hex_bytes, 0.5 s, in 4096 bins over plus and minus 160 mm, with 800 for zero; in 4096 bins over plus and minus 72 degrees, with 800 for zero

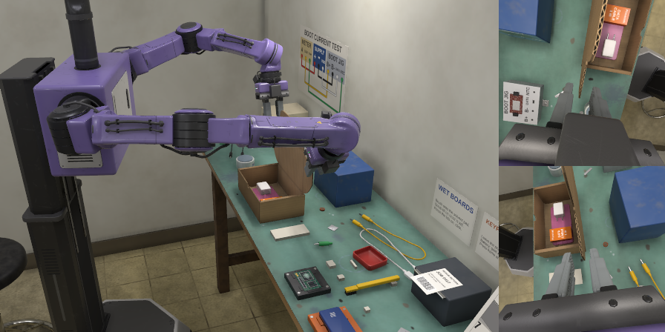R 166 598 1173, -19 76 62, 95 -1 31, 26. L 73 576 1470, 9 97 -24, -96 1 -29, 28. Base. Camera 779, -1 45 89, 100 1 0

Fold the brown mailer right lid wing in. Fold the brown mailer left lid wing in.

80180096F800800800B987FA802966800800800B45800800800
